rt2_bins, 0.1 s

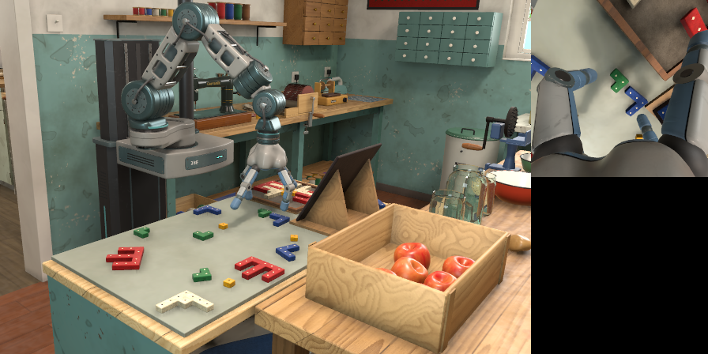R 483 -39 62, 0 0 -100, 100 0 0, 103, tips 0 -61 157, 124 0 138, 0 61 157, -124 0 138. Base. Camera 1306 -1052 507, -61 74 -28, 77 64 3

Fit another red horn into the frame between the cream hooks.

0 139 113 129 128 128 128 91 128 128 128 128 128 128 128 128 128 128 128 128 128 128 128
